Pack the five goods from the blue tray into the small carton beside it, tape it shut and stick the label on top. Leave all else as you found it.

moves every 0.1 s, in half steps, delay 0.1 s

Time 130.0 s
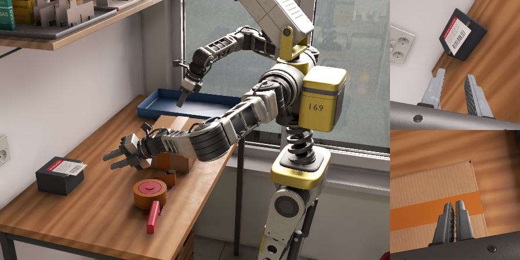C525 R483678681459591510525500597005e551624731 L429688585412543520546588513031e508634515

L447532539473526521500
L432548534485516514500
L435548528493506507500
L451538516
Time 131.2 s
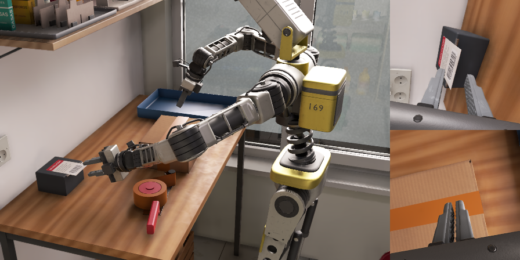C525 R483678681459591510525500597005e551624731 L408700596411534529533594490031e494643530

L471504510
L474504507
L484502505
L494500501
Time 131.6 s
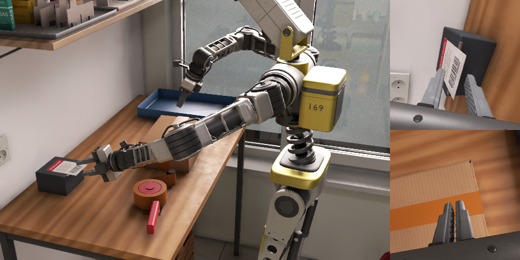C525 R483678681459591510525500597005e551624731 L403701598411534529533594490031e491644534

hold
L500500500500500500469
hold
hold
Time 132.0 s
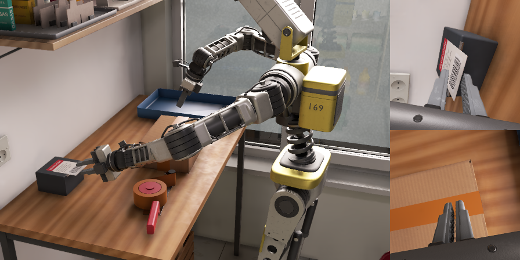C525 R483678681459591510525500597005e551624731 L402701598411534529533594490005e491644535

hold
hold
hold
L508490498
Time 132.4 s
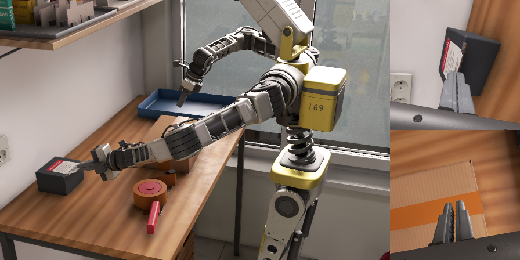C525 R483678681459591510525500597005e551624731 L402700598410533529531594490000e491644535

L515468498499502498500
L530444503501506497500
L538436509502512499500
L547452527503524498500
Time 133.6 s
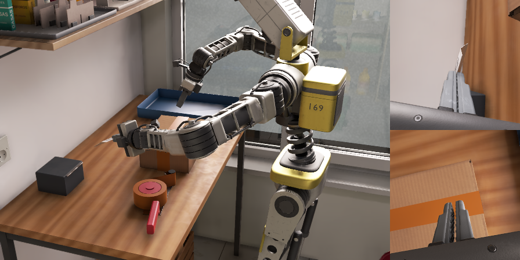C525 R483678681459591510525500597005e551624731 L432681618440534573525594477000e501636521

L566484547499538503500
L565482545498538504500
L562482544497538502500
L562482544497538502500
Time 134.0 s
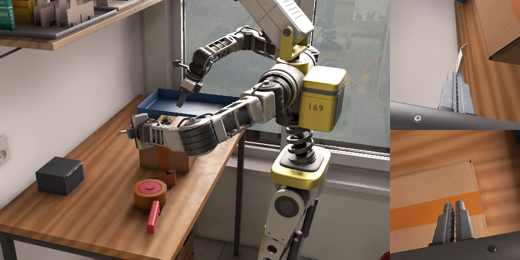C525 R483678681459591510525500597005e551624731 L446677627462534586516594470000e501634521

L563486541496538505500
L561492538494538506500
L559496539493538504500
L556506538492538502500
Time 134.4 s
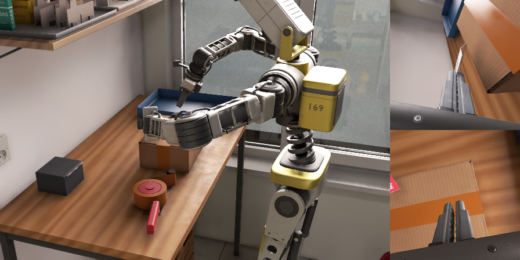C525 R483678681459591510525500597005e551624731 L459675636487536592504593464000e498631524

L554516535489536502500
L550528533486536499500
L545538529483534499500
L534536521486526499500
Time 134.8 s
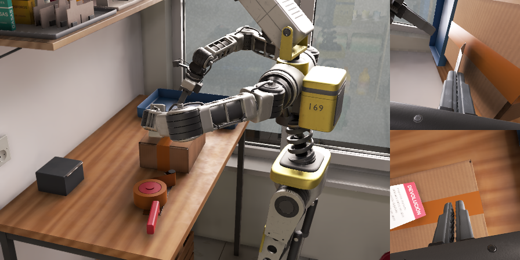C525 R483678681459591510525500597005e551624731 L471679643511544589493590456000e492629531

L523530514490518499500
L511516507495510499500
L504506502
hold
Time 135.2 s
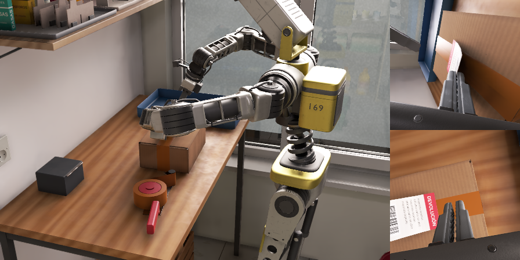C525 R483678681459591510525500597005e551624731 L475684646522550584488587452000e488629538

hold
R497510488 L500512500
R492522472 L500524500
R487536452 L500530500
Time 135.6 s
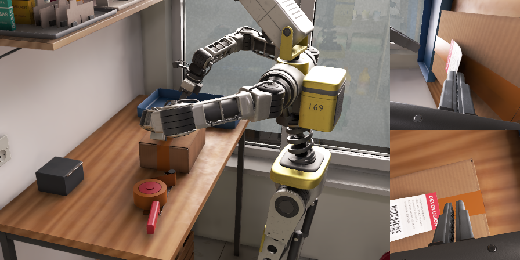C525 R483679679459591510525500597005e550624731 L475686646522550584488587452000e488630538

R483546442 L499526498
R485552444 L500516500
R487550456
R494540475
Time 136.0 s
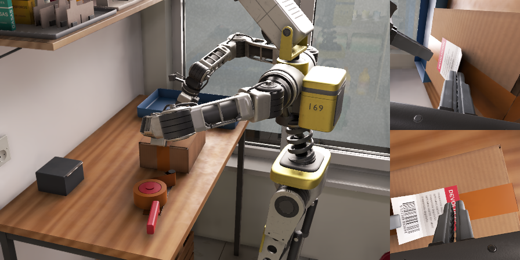C525 R480689668459591510525500597005e543629723 L475690646522550584488587452000e487633539

R499528491 L500500500500500500513
R500514500 L500498500
L500498500
hold
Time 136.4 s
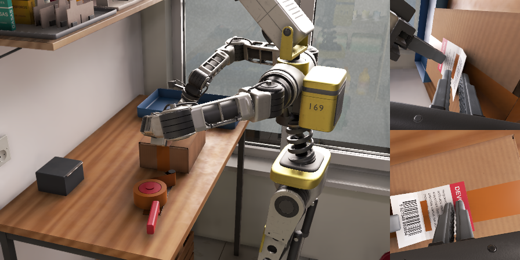C525 R479693665458590510525500597005e540632720 L475690646521550584488587452013e487633539

L498498497
L495496484
L489492467500500500503
L485482448
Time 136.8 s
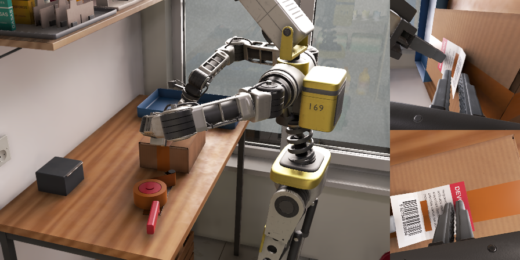C525 R479693665458590510525500597005e540632720 L475689644521550584488587452013e488632538

L482470436500502500505
L480460425
R500506500501500497503 L479452419500500500506
R498494497 L478450417
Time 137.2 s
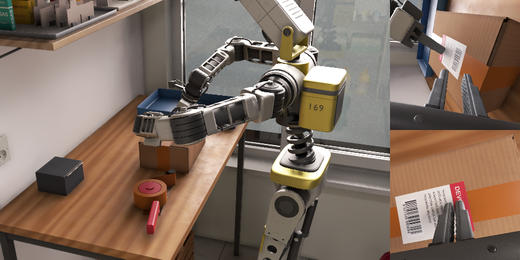C525 R479693665458590511525500597005e540632720 L471682629522550584487587452027e494630528

R496480486500500500518 L479452419500500500503
R488472458 L484460435
R484480435500500500525 L488470453
R483502438 L493486476
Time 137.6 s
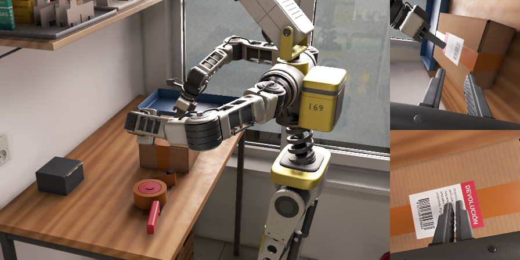C525 R478689659459590511525500597012e538631717 L467672614521550584487587452030e504629518

R487520456
R496528479
R500526493 L501500502
R500516500
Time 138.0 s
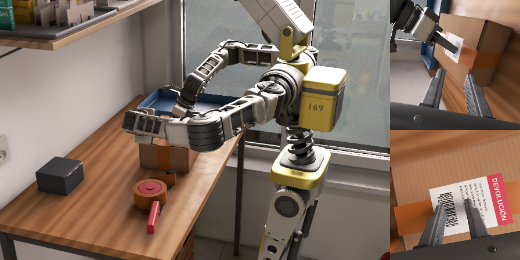C525 R476693651459591511525500597030e533632708 L466671612521550584487587452030e506629517

hold
hold
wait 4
L496500500
hold
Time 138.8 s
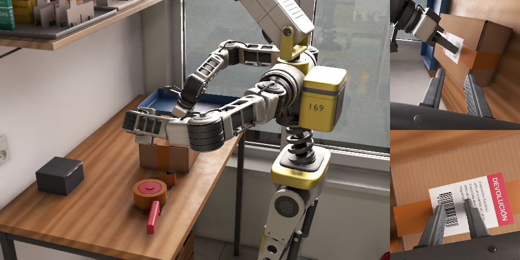C525 R476693651458590511525500597030e533633708 L467671612521550584487587452030e506629517

hold
hold
R500492500 L497502499
R502468503499500498503
R511440519
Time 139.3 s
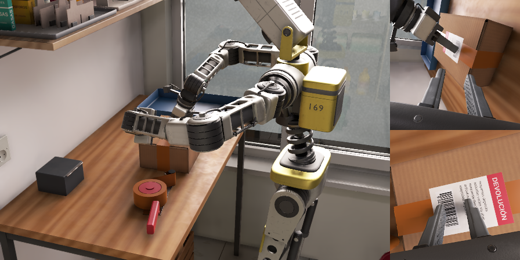C525 R476692651459591511525500597030e533632708 L466672612521550584488587452030e505629517

R527428537500500500506
R542434554
R550444563500500500505
R553450568
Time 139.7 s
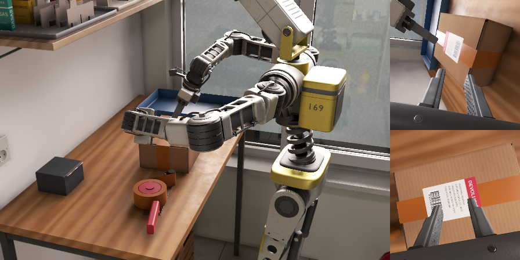C525 R482678660459591511525500597043e538625716 L466671612522550584488587452030e505629517

R553448568500500500505
R553450568
R549452566
R540462555
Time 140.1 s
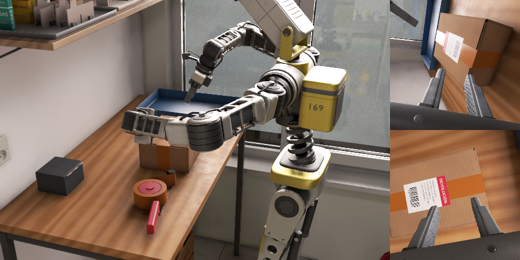C525 R494667675458590510525500597048e551619730 L466671612522550584488587452030e505629517

R530472538
R514486519
R504496507502500499503
hold
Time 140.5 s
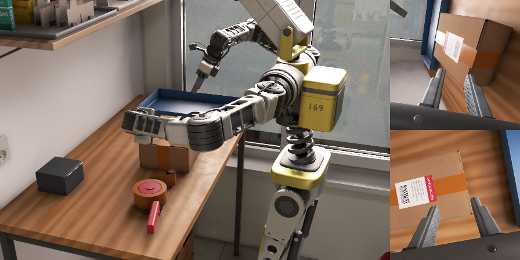C525 R499662681459590510525500597048e560617737 L466671612521550584488587452030e505629517

hold
hold
hold
hold
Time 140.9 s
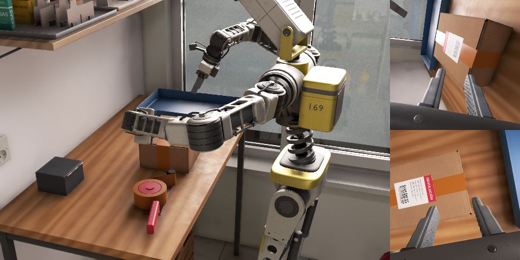C525 R499662682459590511525500597051e560617737 L466672612521550584488587452030e505629517

hold
hold
hold
hold
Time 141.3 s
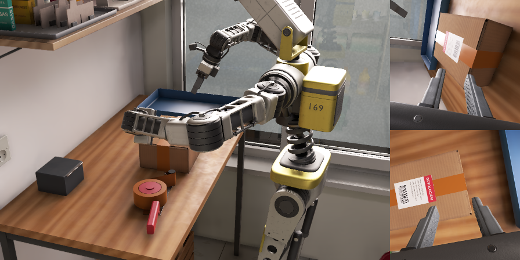C525 R499662682459590511525500597051e560617737 L466672612521550584488587452030e505629517

done
